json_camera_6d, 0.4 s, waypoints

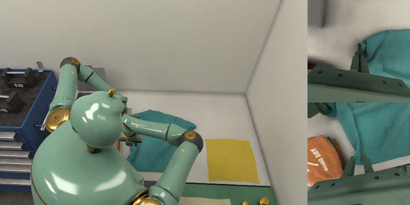R -106 207 1187, 3 54 84, 99 8 -8, 24. L -176 123 1379, 0 60 80, 100 -7 5, 3. Base. Camera 1131, -1 -68 -74
{"right": {"position": [-0.106, 0.207, 1.187], "rotation": [0.113, -0.835, 0.539, 0.993, 0.080, -0.084], "gripper": 0.024}, "left": {"position": [-0.176, 0.123, 1.379], "rotation": [-0.086, -0.796, 0.599, 0.996, -0.067, 0.055], "gripper": 0.003}, "base": [0.000, 0.000, 0.000]}

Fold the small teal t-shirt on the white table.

{"right": {"position": [-0.124, 0.236, 1.237], "rotation": [0.038, -0.863, 0.504, 0.999, 0.022, -0.039], "gripper": 0.021}, "left": {"position": [-0.176, 0.123, 1.379], "rotation": [-0.087, -0.796, 0.599, 0.996, -0.067, 0.055], "gripper": 0.003}, "base": [0.000, 0.000, 0.000]}
